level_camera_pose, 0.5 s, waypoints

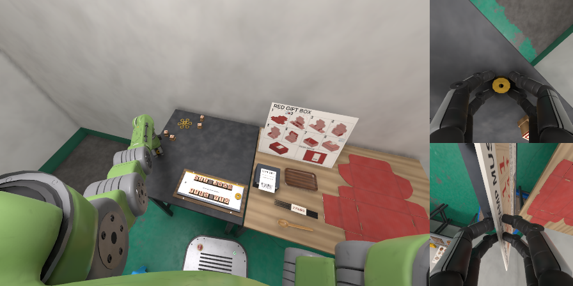R 657 423 -215, 34 93 -15, 0 16 99, 0, tips 18 -7 146, 18 7 146, -18 7 146, -18 -6 146. L -342 835 522, 0 100 0, -43 0 90, 23, tips 19 20 146, 18 -20 147, -18 -20 147, -18 20 146. Base. Head 8 55. Camera 1671, 0 82 57, 100 0 0
R664606196534593485500516599000t500500500i500500500m500500500r500500500 L414709380500600500457500590023t500500500i500500500m500500500r500500500 B500500500 E500500

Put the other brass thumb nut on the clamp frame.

R664605196534593485500516599001t500525484i499465477m500465477r499537471 L414709380500600500457500590014t500496500i500506500m500505500r500495500
